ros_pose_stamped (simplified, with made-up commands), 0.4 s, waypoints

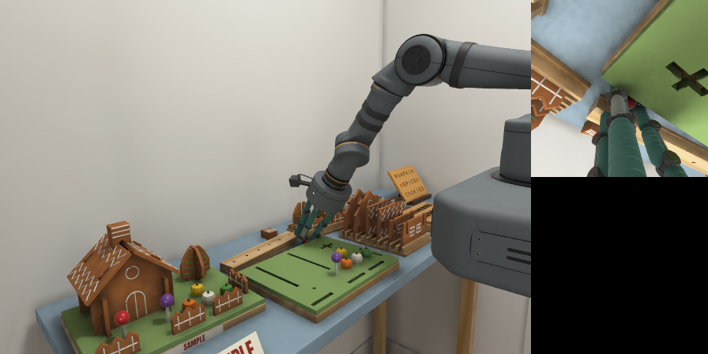R 609 -129 25, 52 0 -85, -84 19 -51, 35. Base. Camera -9 572 381, 72 -66 -19, -68 -73 -4
pose: {position: {x: 0.6092, y: -0.1288, z: 0.0246}, orientation: {x: -0.614, y: 0.742, z: -0.173, w: 0.208}}
gripper: {position: 0.0347}
base: {forward: 0.0000, left: 0.0000, turn_left: 0.000}

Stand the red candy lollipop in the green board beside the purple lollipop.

pose: {position: {x: 0.6098, y: -0.1287, z: 0.0250}, orientation: {x: -0.617, y: 0.739, z: -0.173, w: 0.209}}
gripper: {position: 0.0236}
base: {forward: -0.0007, left: 0.0000, turn_left: 0.000}
